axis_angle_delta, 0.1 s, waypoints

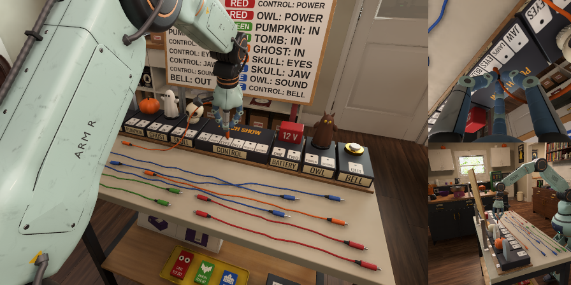R 596 -21 101, 17 5 -98, 95 25 18, 10, tips 0 -13 147, 11 6 147, -12 7 147. Base. Camera -41 -224 491, 77 30 -56, 36 -93 0

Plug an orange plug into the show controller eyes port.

position: 0.0 0.0 -0.1; rotation: 0.82 0.03 0.58 0.7; gripper: 0.0; thumb: 0.0 0.5 0.0; index: -0.5 -0.3 -0.1; middle: 0.6 -0.3 -0.1
base: 0.0 0.0 0.0
